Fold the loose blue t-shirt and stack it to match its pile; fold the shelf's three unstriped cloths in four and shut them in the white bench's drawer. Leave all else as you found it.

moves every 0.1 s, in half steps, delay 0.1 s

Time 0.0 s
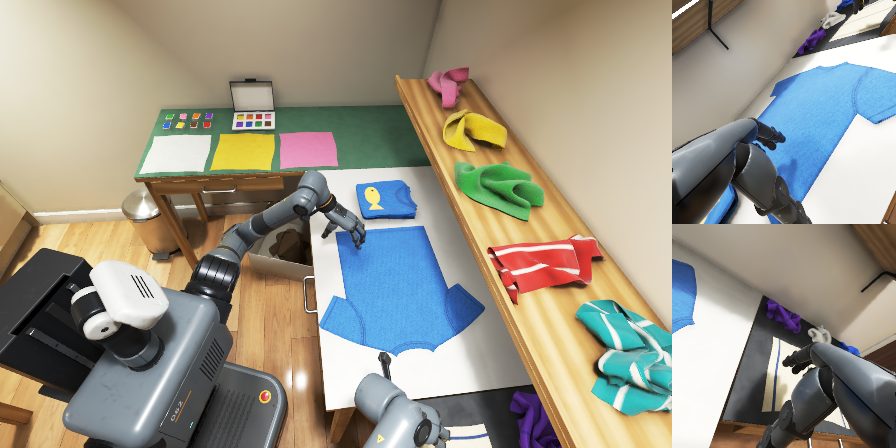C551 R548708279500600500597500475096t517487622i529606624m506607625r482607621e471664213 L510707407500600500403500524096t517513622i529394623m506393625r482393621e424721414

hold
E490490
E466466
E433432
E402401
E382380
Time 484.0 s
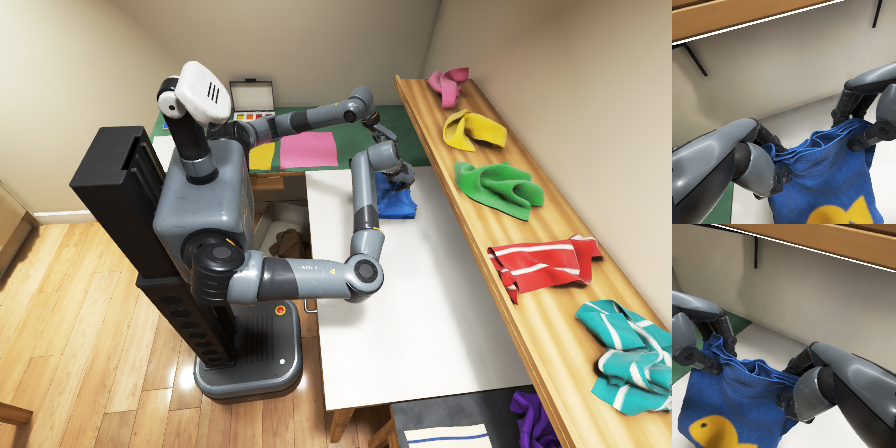C551 R553682449483592535598511518002t516543621i525560625m506562625r487555621e515654341 L548682477496592461402489482000t516457621i524443625m506439624r487451619e444673503

R526522503501500504500 L526522505498498504500
R526524503500500504500 L526524505500498504500
R526524503500500504500 L524524503500500504500
R524524503501500504500 L522524503
R520526502501500504500 L520524504498500502500
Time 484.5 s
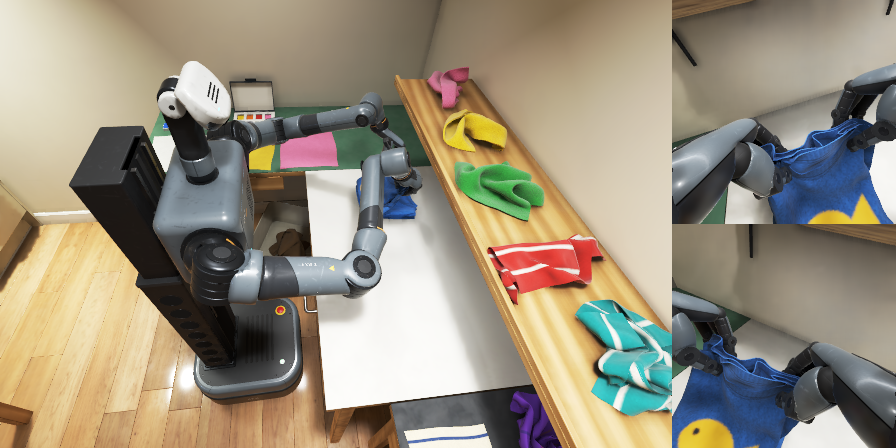C551 R560688451479591535597515519002t516542621i525560625m506562625r487555621e514655344 L555689478493591460403485482000t516457621i524443625m506439624r487451619e450673501

R518526502 L520524504498500504500
R518524502500502502500 L518526504
R518524502500502504500 L516524504500498502500
R514524504 L514524504500498502500
R512524503502500502500 L512522501500500502500
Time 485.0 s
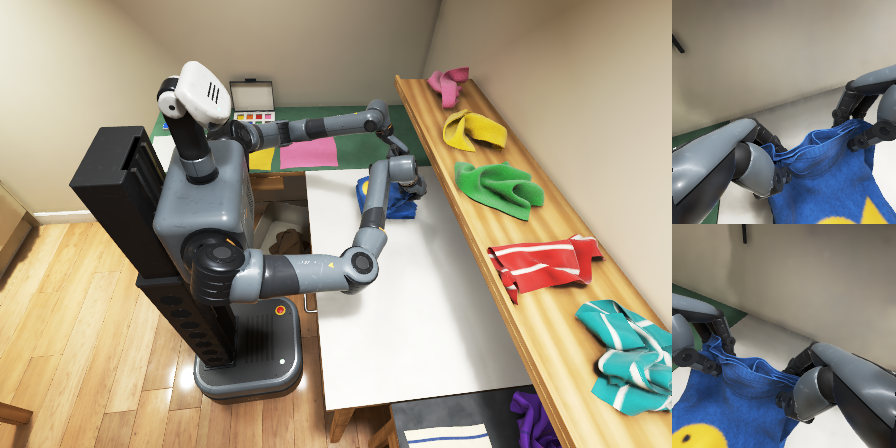C551 R565695452476590535597518518002t516542622i525560625m506562625r487555621e513657348 L560696479491590458403482482000t516457621i524443625m506439624r487451619e454674499

R512524501 L510522501
R510522501 L510522501498500502500
R508520501500500502500 L510520503
R508520501 L508520503
R508518501 L506520501
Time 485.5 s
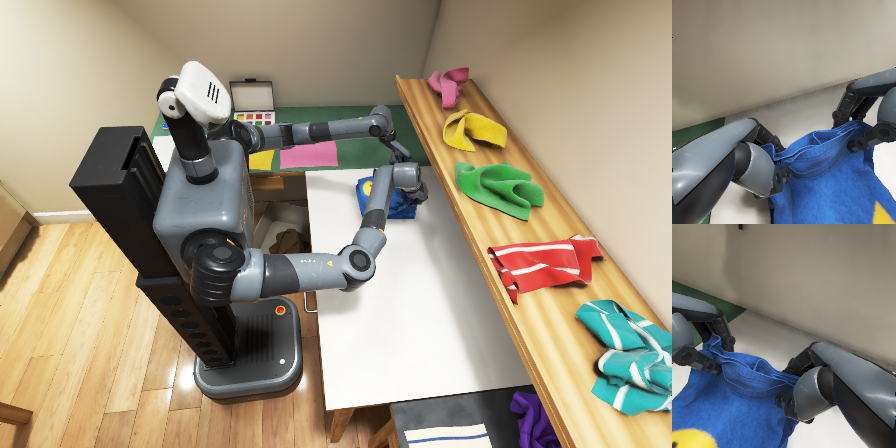C551 R568702452474590536596520518002t516542622i525560625m506562625r487555621e511659350 L563702480489590457404480482000t516457621i524443625m506439624r487452619e456676497

R506518501502500500500 L506518501500498502500
R504514500 L506514501
R504508500500502502500
L500502500
R498500500500500500500
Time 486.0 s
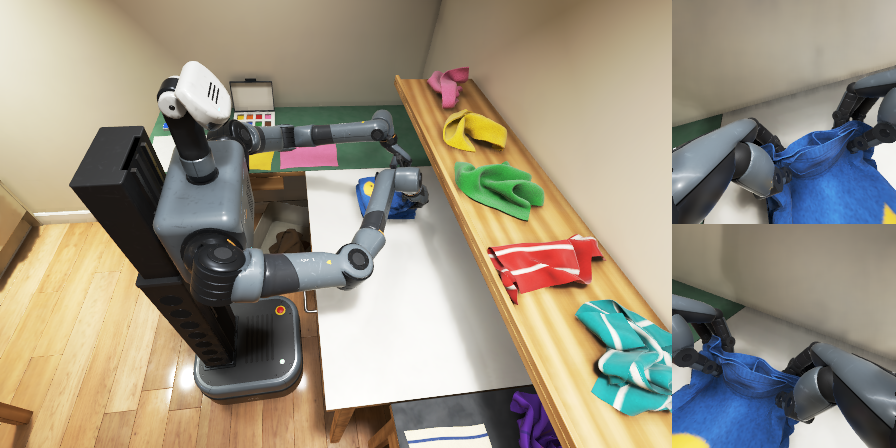C551 R569705452474589536596521518002t516542622i525560625m506562625r487555621e511660351 L564705480489590457404479482000t516457621i524443625m506439624r487452619e457676496

hold
hold
R506500501500500496500t506529484i498478491m500488495 L504500500500500498500t506471484i498522490
R510502501501500494500t503515493i499489496m500497498r499508502e502494498 L508502503501502494500t504485493i499510496m500501499r499491503
R510502501501500494500t501485502i501512501m500515501r498518502 L510502503501502492500t501515502i501486501m500484501r498476504
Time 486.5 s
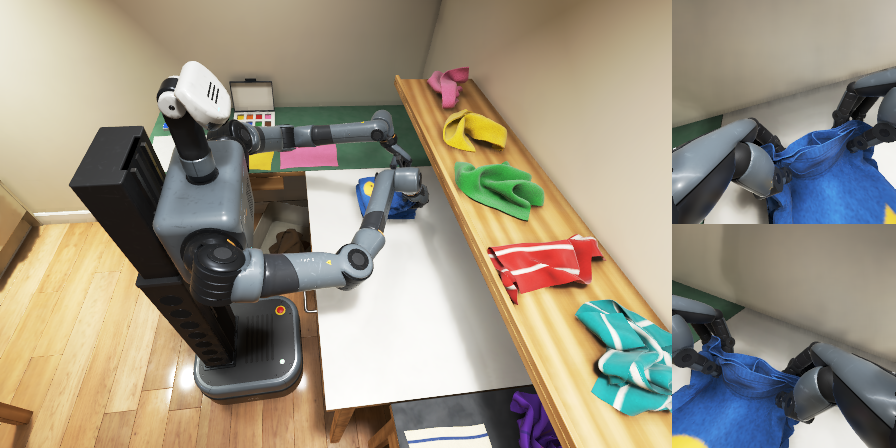C551 R570705453476590537597519518002t516542622i525560625m506562625r487556621e511660351 L565705480491590457403481482000t516457621i524443625m506439624r487450619e457677496

R510502501501500492500t501464502i502524500m500522500r497529501 L510502503501500492500t501537503i503472501m500474501r497465502
R510502501501500492500t501459502i503527500m500521500 L510502501501500494500t501542502i503472500m500476500
R510502501503500492500t500470500i502522499m500517499 L510502501501500494500t500530500i502477498m500483499
R510500501503500492500t500488499i501510499r499510499 L510500501501500492500t500512499i501490499m500493500r499490499
R510500501501500494500t500498500i500503500m500505500 L510500501501500492500t500502500m500497500
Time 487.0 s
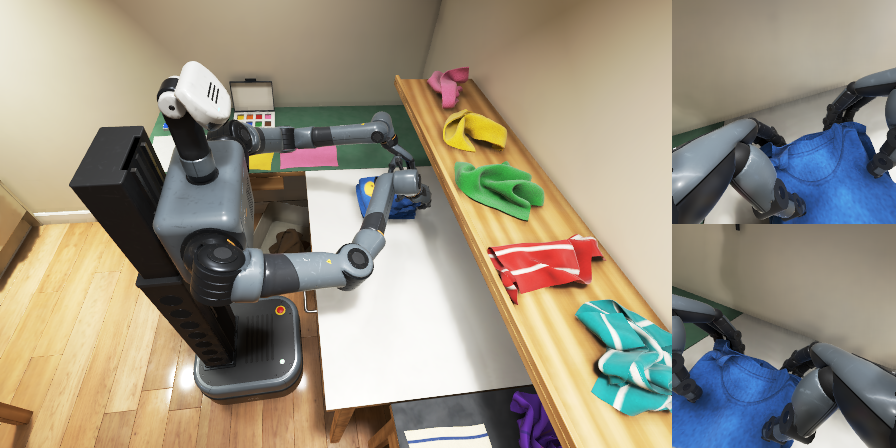C551 R573706453482591538598511518070t517502624i528590625m506589625r484586622e511660351 L568706481497591458402488482070t517497624i527411625m506410625r484414621e457678495

R510500501501500494500t500501500m500501500 L510500501501500492500
R508500501501500492500 L510500503501500492500
R508500501501500490500 L508500503501500492500
R508498501503500490500 L508498501501500490500
R508498501503500490500 L508498499501500490500
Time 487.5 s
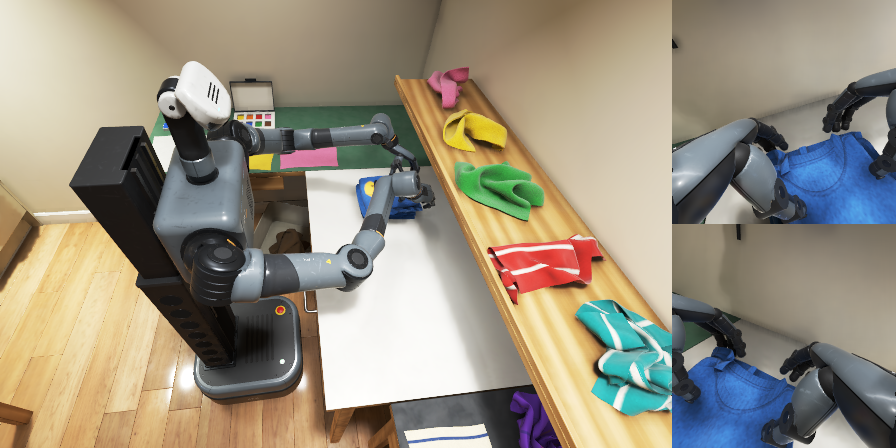C551 R576706454489591539598504519070t517503624i528590625m506590625r484590621e511661351 L570706482504591459402496482070t517497624i528410625m506410625r484410621e456679495

R508498501501500490500 L508498499501500490500
R508498501501500490500 L508498501501500490500
R508498501501500490500 L508496501501500490500
R508496501503500490500 L508496501501500490500
R508494501503500488500 L508496501501500488500
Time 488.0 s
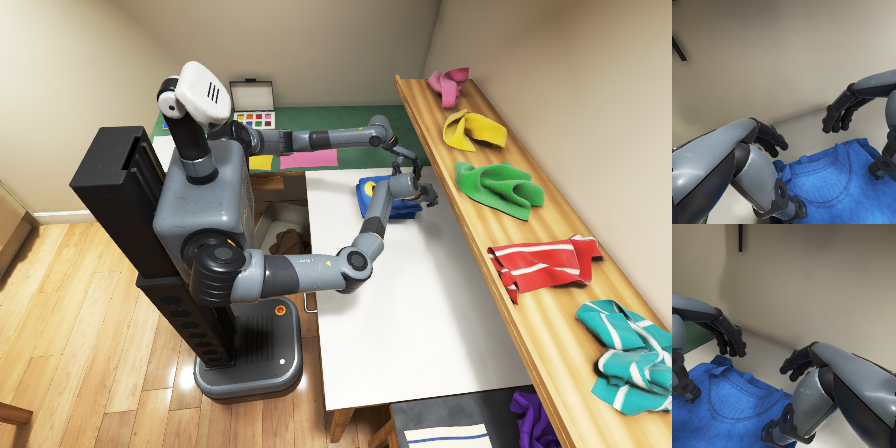C551 R578705454498591541598494519070t517503624i528590625m506590625r484590621e510662350 L573705482512591460402506482070t517497624i528410625m506410625r484410621e455681494

R508494501501500488500 L508494501501500488500
R508496501501500490500 L508494501503500490500
R508496501501500490500 L508494501503500490500
R508494501503500490500 L508494501501500490500
R506494501503500490500 L508494501501500490500
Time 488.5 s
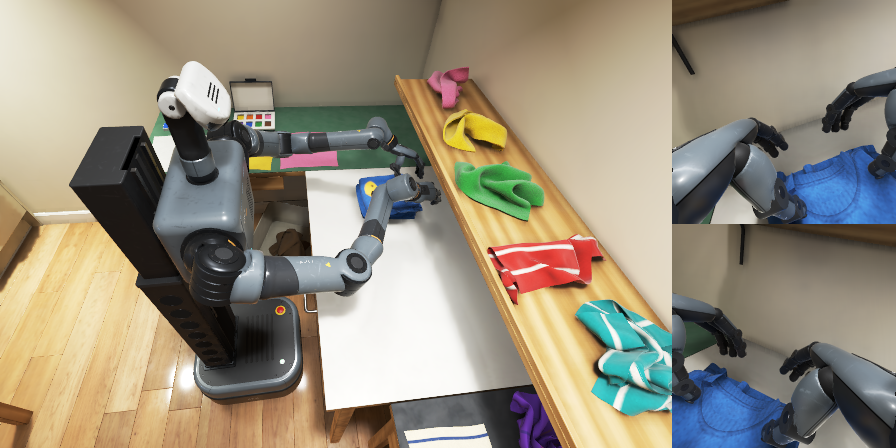C551 R581703455507590543597484519070t517503624i528590625m506590625r484590621e510663349 L576703482521590462403516483070t517497624i528410625m506410625r484410621e453682494

R506494499501500490500 L508494499501500490500
hold
R502498500
hold
hold
R498492500502500496500 L498494500500500496500
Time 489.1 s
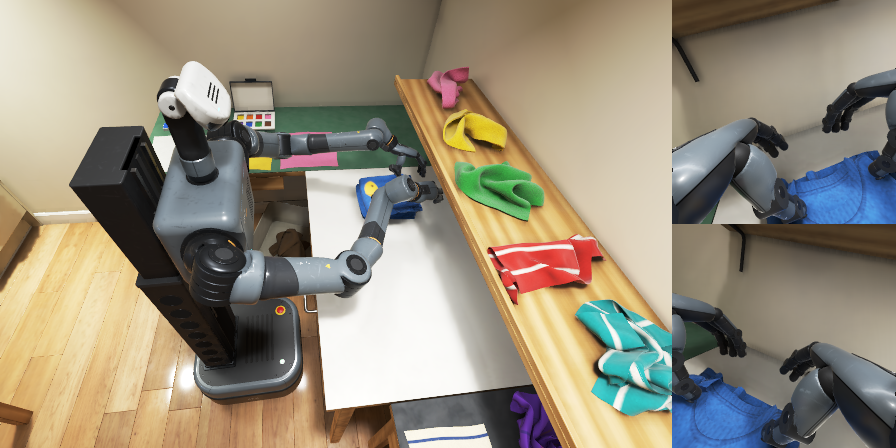C551 R582703455511590543596479519070t517503624i528590625m506590625r484590621e510664349 L577703482525589463404520483070t517497624i528410625m506410625r484410621e453683493

R496488500503502492500 L498488500501500490500
R496486498501502490500 L496486500501498488500
R494484499501500488500 L494486499501498488500
R494482497504500486500e504500484 L492482499503500488500
R493482495504500486500e504500482 L490482499503500488500
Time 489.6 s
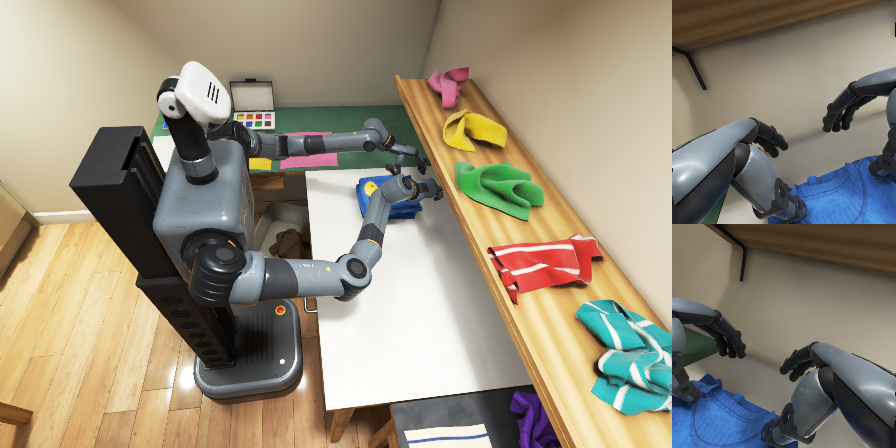C551 R581699455519587545594471517070t517503624i528590625m506590625r484590621e510665346 L576699482534587465406529482070t517497624i528410625m506410625r484410621e449685494

R489480495501500488500e502504484 L488480499502500486500
R485478494499502490500 L484478500503500488500
R475472487497502492500 L474474501505498493500
R460470479497502494500 L462472501506498497500
R448468467495502495500 L448468499506498497500
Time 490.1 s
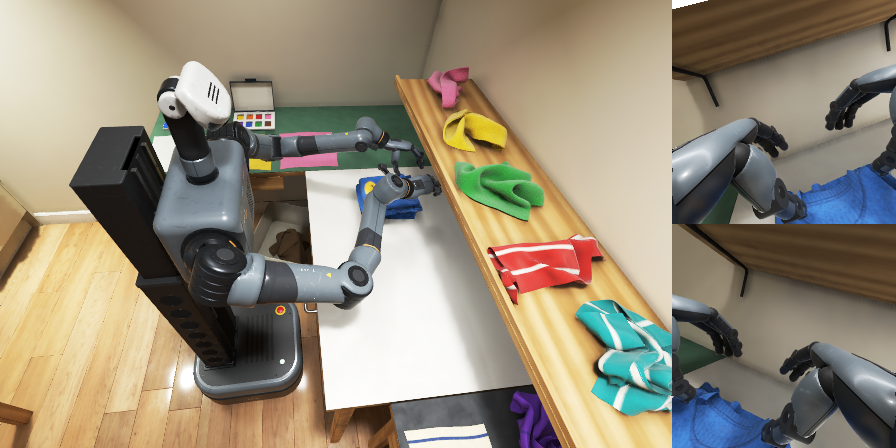C551 R577693452528585544591461516070t517503624i528590625m506590625r484590621e511666339 L571693483542585469409539483070t517497624i528410625m506410625r484410621e441687495

R439468458495502495500e504498450 L438466498506498497500
R434470451495502495500e503496446 L430472499506498499500
R432476445492504497500 L428476497506498499500
R437482444492504497500 L436482496506498499500
R442488444492502499500 L442488493506498501500
